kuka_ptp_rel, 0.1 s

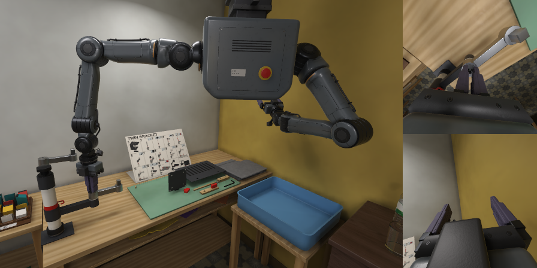R joints -44 20 -10 138 19 20 3, 376 -237 1286, 92 8 39, 6 -100 6, 94. L joints 7 96 -106 94 9 2 -106, -18 632 920, -1 0 -100, -25 -97 0, 12. Torso joints 717. Base. Camera -833 189 1394, 96 -3 -26, -3 -100 2

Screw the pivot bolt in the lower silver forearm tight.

R: PTP_REL {A1 0.02, A2 0.01, A3 0.01, A4 0.06, A5 0.00, A6 -0.07, A7 -0.01}
L: PTP_REL {A1 -1.07, A2 0.03, A3 0.94, A4 0.06, A5 0.17, A6 -0.02, A7 -11.01}
L: GRIP(0.0)
